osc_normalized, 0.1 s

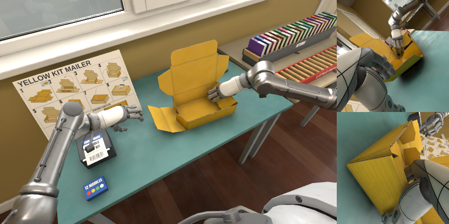R 655 -113 31, 59 4 -81, -7 100 0, 48, tips 13 18 134, 25 79 135, 6 87 136, -11 86 131. L 605 317 82, 26 -42 -87, -8 89 -46, 65, tips 12 -10 134, 25 -92 135, 6 -92 135, -11 -92 131. Base. Camera 120 288 649, 64 -17 -75, -33 -94 -7

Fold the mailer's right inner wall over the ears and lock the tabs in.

[-0.001, -0.012, 0.012, 0.010, -0.084, -0.007, 0.38, 0.012, 0.102, -0.017, -0.006, -0.035, -0.005, 0.002, -0.037, -0.004, 0.000, -0.011, 0.000, 0.000, 0.000, 0.000, 0.000, 0.000, 0.000, -0.26, 0.000, 0.000, 0.000, 0.000, 0.000, 0.000, 0.000, 0.000, 0.000, 0.000, 0.000, 0.000, 0.000, 0.000, 0.000]
